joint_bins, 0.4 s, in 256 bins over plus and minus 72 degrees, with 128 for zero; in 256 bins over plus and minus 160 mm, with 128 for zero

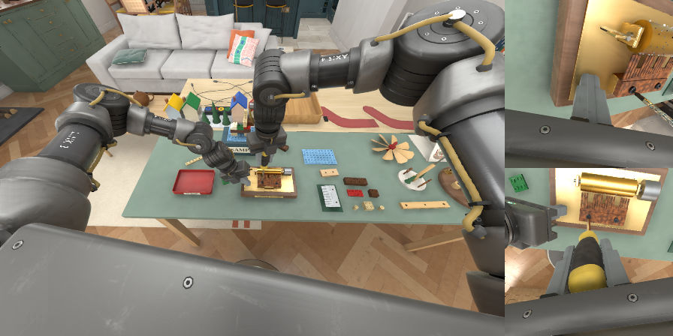R joints 106 -6 -108 89 -71 16 157, 480 34 218, 0 0 -100, 47 -88 0, 29. L joints 84 31 -118 106 -32 -8 -14, 476 97 54, 7 -48 -88, 13 -87 48, 0. Torso joints 785. Base. Head 10 54. Camera 120 13 670, 57 10 -81, 17 -98 0

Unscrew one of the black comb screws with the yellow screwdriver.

128 127 127 128 129 127 127 0 128 128 128 128 128 128 128 0 129 128 128 128 128 128
